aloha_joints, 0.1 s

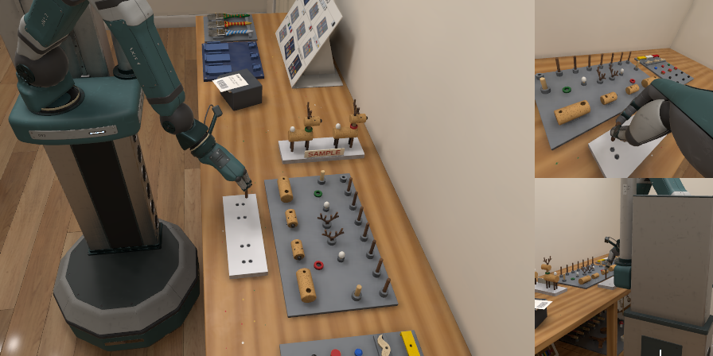R joints -61 32 130 -26 39, 282 461 921, -22 38 -90, 86 51 1, 0, tips 15 36 125, 16 56 125, 6 44 70. Torso joints 673. Base. Camera 1053 400 1707, -70 11 -71, 13 99 2
[-1.058, 0.557, 2.261, -0.453, 0.678, 0.00, 0.015, 0.036, 0.125, 0.016, 0.056, 0.125, 0.006, 0.044, 0.070, 0.673, 0.000, 0.000, 0.000]

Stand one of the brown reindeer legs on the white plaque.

[-1.046, 0.586, 2.274, -0.489, 0.670, 0.00, 0.015, 0.039, 0.124, 0.017, 0.054, 0.125, 0.006, 0.044, 0.070, 0.673, 0.000, 0.000, 0.000]
